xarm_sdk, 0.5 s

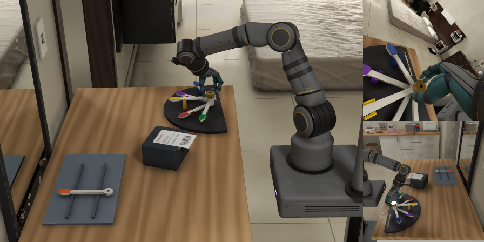R 373 -261 910, 1 0 -100, -78 -62 -1, 37, tips 13 16 104, 20 65 105, 5 65 105. Base. Camera 398 1547 1852, 4 -86 -50, -100 -2 -3
arm.set_servo_cartesian([373.2, -260.9, 909.7, -179.5, -0.1, -51.5])
arm.set_gripper_position(385)
arm.move_thumb(12.6, 15.8, 104.0)
arm.move_index(19.7, 65.1, 105.1)
arm.move_middle(5.0, 64.8, 104.7)
base.move(0.0, 0.0, 0.0)

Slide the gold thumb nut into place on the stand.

arm.set_servo_cartesian([373.0, -260.3, 908.1, -180.0, -0.4, -17.1])
arm.set_gripper_position(313)
arm.move_thumb(12.4, 17.9, 104.2)
arm.move_index(19.7, 59.9, 104.9)
arm.move_middle(5.0, 60.3, 105.1)
base.move(0.0, -0.1, 0.0)
